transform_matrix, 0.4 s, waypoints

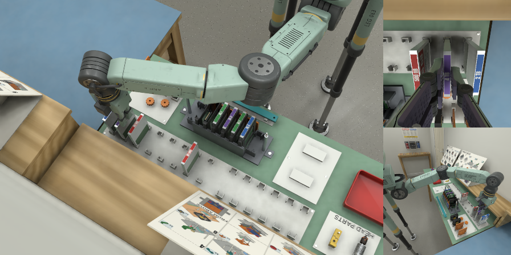R 695 -410 108, 0 0 -100, -15 -99 0, 9. Base. Camera 1029 35 1146, -33 -22 -92, -39 92 -9
matrix: 0.989 -0.146 -0.002 0.695 -0.146 -0.989 0.001 -0.410 -0.002 -0.001 -1.000 0.108; gripper: 0.009
base: 0.000 0.000 0.000

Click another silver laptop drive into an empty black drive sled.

matrix: 0.989 -0.146 -0.001 0.680 -0.146 -0.989 0.000 -0.379 -0.001 0.000 -1.000 0.217; gripper: 0.000
